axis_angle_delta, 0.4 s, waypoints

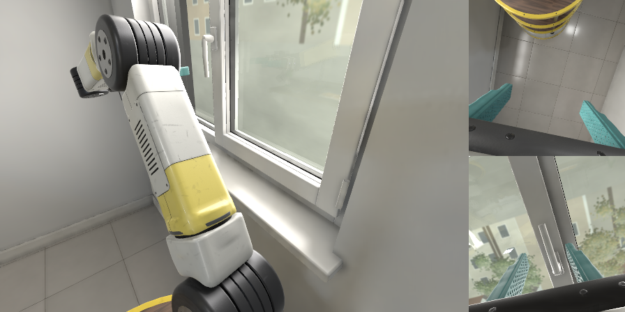R 660 -378 1332, -4 -100 6, 100 -4 7, 60. L 495 155 1322, 0 0 -100, 0 100 0, 110. Camera -63 -55 1429, 70 -53 -48, -60 -80 0

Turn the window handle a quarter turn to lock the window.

done
